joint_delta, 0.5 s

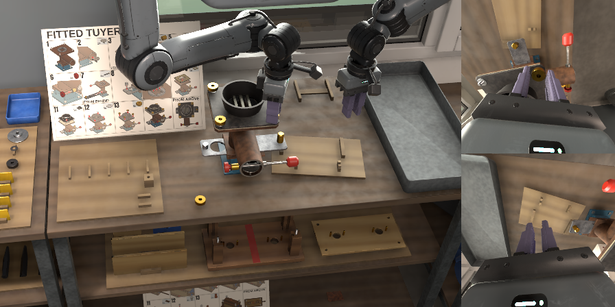R joints 17 68 -94 125 -24 -54 97, 98 -271 998, 0 0 -100, -24 97 0, 18. L joints -4 4 -63 96 -71 -92 -159, 103 -72 1006, 0 0 -100, -92 39 0, 33. Torso joints 736. Base. Camera -1114 289 2075, 71 -15 -69, -17 -98 4

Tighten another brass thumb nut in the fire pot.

L501541454538735504839500 B500500500
